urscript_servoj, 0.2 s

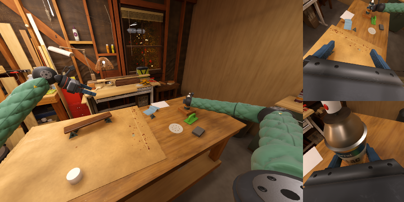R joints 61 77 -76 87 20 -53 -94, 835 -843 988, 62 -61 -49, -70 -71 0, 65. L joints 65 30 -40 98 -89 77 -21, 843 27 1282, 16 -79 -59, -98 -21 0, 110. Torso joints 746. Camera 147 -47 1533, 78 -39 -48, -45 -89 0
servoj([1.0626, 1.3383, -1.3185, 1.5186, 0.3431, -0.9177, -1.6344]) # right
rq_move(103) # right
servoj([1.1409, 0.5285, -0.7047, 1.7191, -1.5489, 1.3443, -0.3729]) # left
rq_move(1) # left
set_torso([0.746])

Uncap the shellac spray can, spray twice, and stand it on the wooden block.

servoj([1.0569, 1.3365, -1.3193, 1.5149, 0.3389, -0.9135, -1.6282]) # right
rq_move(127) # right
servoj([1.1405, 0.5291, -0.7043, 1.7199, -1.5489, 1.3442, -0.3727]) # left
